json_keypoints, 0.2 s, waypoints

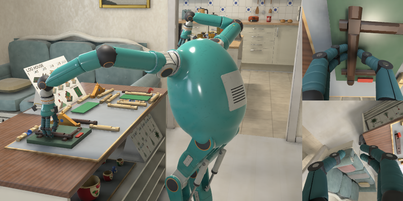R 405 -399 285, 27 -12 -95, 1 99 -12, 32, tips 0 -25 145, 12 24 147, -12 24 147. L 328 709 52, 0 -2 -100, 43 -90 2, 17, tips 0 17 145, 12 -17 147, -12 -17 147. Base. Camera -993 1504 669, 63 -71 -30, -75 -66 -1
{"right": {"points": [371.8, -384.7, 399.4, 404.4, -424.6, 287.9, 405.1, -372.9, 281.7], "thumb": [0.0, -25.1, 145.4], "index": [11.5, 24.1, 146.8], "middle": [-11.5, 24.1, 146.8]}, "left": {"points": [327.5, 711.0, 171.6, 335.6, 692.1, 51.9, 319.8, 725.8, 51.3], "thumb": [0.0, 17.1, 145.4], "index": [11.5, -17.0, 146.9], "middle": [-11.5, -17.3, 146.7]}, "base": [0.0, 0.0, 0.000]}

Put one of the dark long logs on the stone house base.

{"right": {"points": [371.7, -384.9, 399.3, 404.2, -424.7, 287.9, 405.0, -373.1, 281.7], "thumb": [0.0, -25.0, 145.4], "index": [11.5, 24.0, 146.9], "middle": [-11.5, 24.0, 146.9]}, "left": {"points": [327.5, 711.0, 166.6, 332.4, 698.9, 46.8, 322.9, 719.0, 46.4], "thumb": [0.0, 6.9, 141.2], "index": [11.5, -7.2, 143.8], "middle": [-11.5, -8.3, 143.8]}}
